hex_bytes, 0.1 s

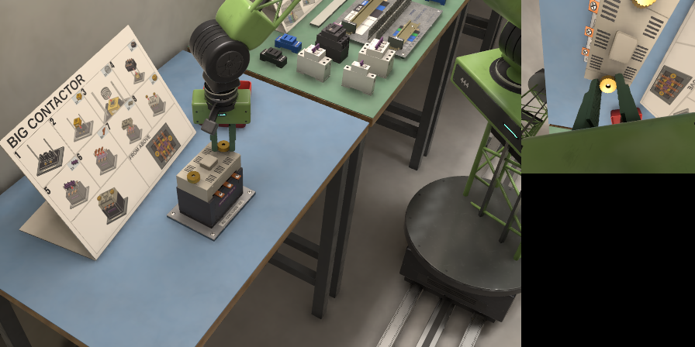R -70 897 952, 0 100 0, -100 0 -2, 24. Base. Camera 1024, 1 71 70, 100 -1 0

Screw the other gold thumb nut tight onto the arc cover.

8008008008007FF9F4D98800800800
